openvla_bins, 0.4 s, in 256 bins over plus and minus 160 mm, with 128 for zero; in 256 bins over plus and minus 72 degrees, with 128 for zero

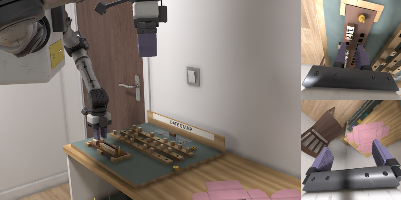R -8 -119 874, 4 96 26, -5 -26 96, 94. L -223 160 1703, 2 96 28, 80 -18 57, 24. Base. Camera 1513, -4 -96 -26

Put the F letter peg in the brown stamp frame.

128 128 128 128 128 128 255 197 124 106 137 126 134 65 128 128 128
